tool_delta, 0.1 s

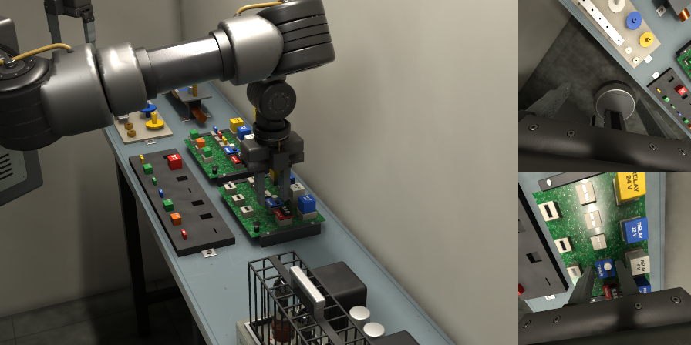R 13 716 1221, 0 100 0, 93 0 36, 37. L -432 533 1611, 0 100 0, 79 0 -61, 110. Base. Camera 1619, -1 48 88, 100 2 0

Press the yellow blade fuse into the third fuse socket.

R500500496500500500500 L500500500 B500500500
